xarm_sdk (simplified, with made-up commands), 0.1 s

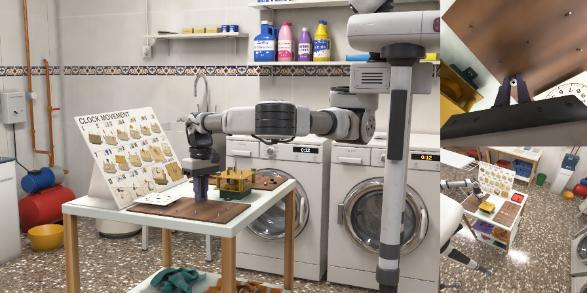R 663 118 15, 0 0 -100, 40 92 0, 14. Base. Camera 53 1456 403, 37 -91 -16, -93 -38 0
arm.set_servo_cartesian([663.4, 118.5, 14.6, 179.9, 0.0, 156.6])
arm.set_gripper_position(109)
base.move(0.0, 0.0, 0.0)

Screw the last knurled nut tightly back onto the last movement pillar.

arm.set_servo_cartesian([662.5, 118.1, 24.6, 179.9, 0.0, 171.1])
arm.set_gripper_position(0)
base.move(0.0, -0.2, 0.0)
